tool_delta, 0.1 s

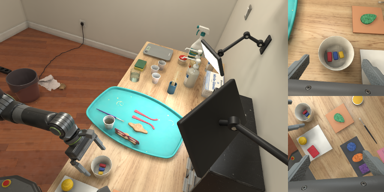R -71 557 103, 11 96 24, 72 9 -69, 110. L -95 744 359, 56 81 -20, -34 0 -94, 110. Camera 814, 10 70 71, 99 -14 0

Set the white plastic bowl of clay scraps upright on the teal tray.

R500500500500500500500 L508500532
